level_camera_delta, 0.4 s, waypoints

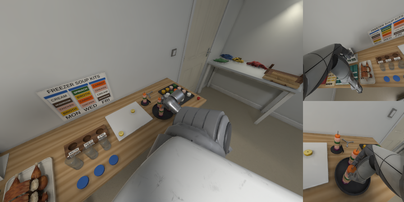R 90 621 608, -29 96 0, -2 0 100, 15, tips 15 29 134, 17 71 135, 7 49 68, -11 47 60. L -422 128 30, 0 100 0, 86 0 -51, 104, tips 9 10 133, 25 -112 135, 6 -113 135, -11 -113 131. Base. Head -59 43. Camera 764, 0 68 73, 100 0 0

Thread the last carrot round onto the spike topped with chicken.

R501509500500500500503t500497500i500502500m500500500r500500500 L500500500 B500500500
